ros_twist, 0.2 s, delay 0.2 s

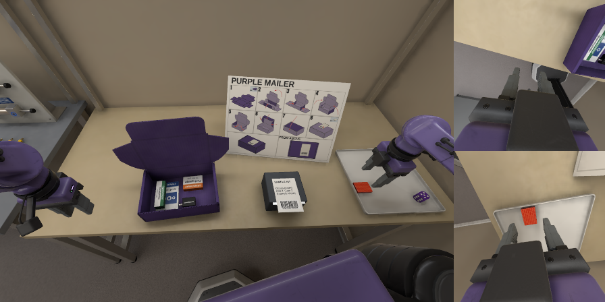R 306 -572 91, 0 1 -100, 97 -23 0, 56. L 417 303 143, 1 -1 -100, -14 -99 0, 40. Base. Head -16 52. Camera 122 -21 643, 59 -17 -79, -27 -96 0

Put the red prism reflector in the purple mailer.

right_twist: {linear: {x: 0.000, y: 0.002, z: 0.000}, angular: {x: -0.01, y: 0.00, z: 0.00}}
right_gripper: {position: 0.056}
left_twist: {linear: {x: 0.000, y: 0.000, z: 0.000}, angular: {x: 0.00, y: 0.00, z: 0.00}}
left_gripper: {position: 0.040}
cmd_vel: {linear: {x: 0.000, y: 0.000}, angular: {z: 0.00}}
head: {pan: 0.00, tilt: 0.00}
